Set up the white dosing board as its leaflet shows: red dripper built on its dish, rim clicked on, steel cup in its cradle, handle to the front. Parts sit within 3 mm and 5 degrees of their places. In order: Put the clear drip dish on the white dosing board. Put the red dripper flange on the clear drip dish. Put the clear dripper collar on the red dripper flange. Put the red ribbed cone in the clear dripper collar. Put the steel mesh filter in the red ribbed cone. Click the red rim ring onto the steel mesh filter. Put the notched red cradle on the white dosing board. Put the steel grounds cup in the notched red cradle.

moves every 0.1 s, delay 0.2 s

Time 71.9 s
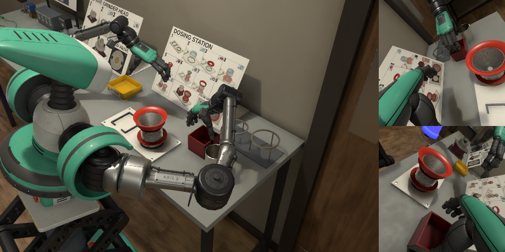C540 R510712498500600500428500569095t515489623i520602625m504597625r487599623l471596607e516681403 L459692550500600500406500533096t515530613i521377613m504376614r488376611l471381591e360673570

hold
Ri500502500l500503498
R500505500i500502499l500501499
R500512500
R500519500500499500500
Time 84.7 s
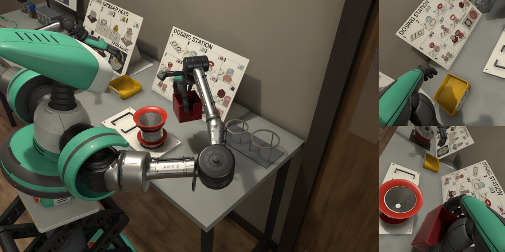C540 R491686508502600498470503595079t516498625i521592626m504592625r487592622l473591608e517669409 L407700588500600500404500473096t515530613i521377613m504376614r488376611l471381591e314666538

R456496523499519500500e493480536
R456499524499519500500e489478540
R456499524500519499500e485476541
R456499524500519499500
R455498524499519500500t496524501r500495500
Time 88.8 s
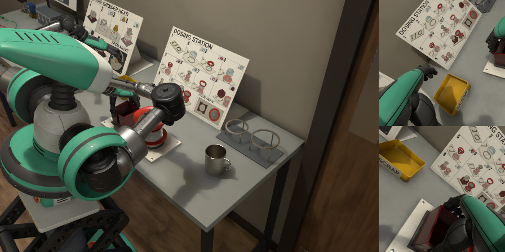C540 R434721540502600498570500571079t515497625i521591626m504592625r488592622l472592608e484664472 L407700588500600500404500473096t515530613i521377613m504376614r488376611l471381591e314666538

Rt500512502i500493501m500496500r500498500l500499501 Lt500495503i500505504m500505504r500507505l501506505
R500500500t500501500i500499500m500499500r500500501l500499500 Lt500489506i500510508m500511508r500512508l501511509
Rt500499500i500501500m500501500r500501500l500501500 Lt500489506i500512508m500512508r500513508l500512509
R499500500500500500500t499499500i500501500m500502500r500502500l500503499 Lt500492505i500513508m500512508r500513506l499510506
Rt499499500i500502500m500503500r500503500 Li500514506m500512505r500512504
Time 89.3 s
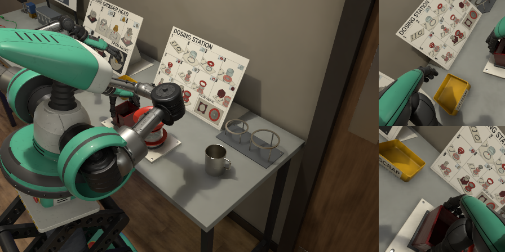C540 R434721540502600498570500571081t515496625i521592626m504592626r488592622l473591608e484664472 L407700588500600500404500473096t515525616i521381617m504381618r488382615l473389597e314666538

Rt500499500i500503500m500503500r500503500l500504498 Lt500497502i500512504m500512503r500510502l500503502
Rt500495499i500511499m500510500r500509500l499509496 Lt500494502i500503501m500505500
Rt501495498i500509499r500509499l500508496 Lt500490503i500502500m500504499r500503500
Rt501495498l499507496 Lt500498500i500502500m500499499
Rt501498500l499504498 Lt500501499m500499500
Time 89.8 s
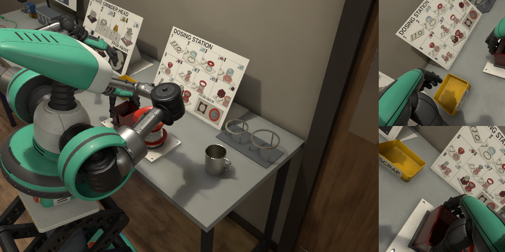C540 R434721540502600498570500571092t514491624i521599626m504598626r487598622l473595607e484664472 L407700588500600500404500473096t515515622i521400626m504399626r488400622l473401605e314666538

Rt500500501r500501500 Lt500496501i500501500m500501500
Rt500503501
Li500499500
hold
hold
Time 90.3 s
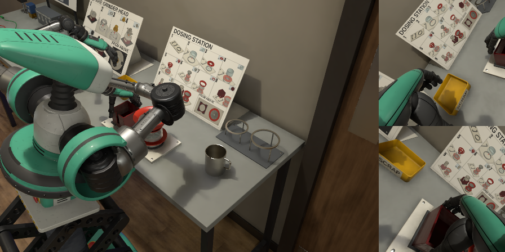C540 R434721540502600498570500571096t515488623i521604625m504604626r487605622l472603603e484664472 L407700588500600500404500473092t515508624i521402625m504400625r488401622l473401605e314666538

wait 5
R500494499
R500485499
R502473498 L504499496
R506463496e505478492 L510499489
R514460489e510463483 L520499479
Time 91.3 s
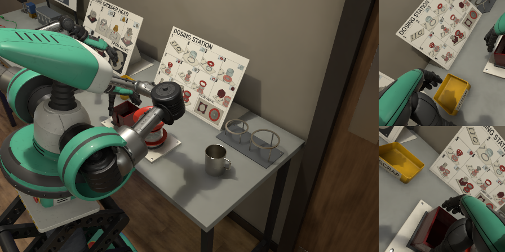C540 R434717540502600498570500572096t515489623i521604625m504604626r487605622l472603603e484663472 L407700588500600500404500473090t515506624i521401626m504401625r488401622l473401605e314666538

R525462478e521459470 L530499469501499501500
R534468469e529471464 L537499462
R539474465e535486458 L540499459500499500500
R541480463e536496455 L541499459
R542485462500500500500e533498451 L541498459
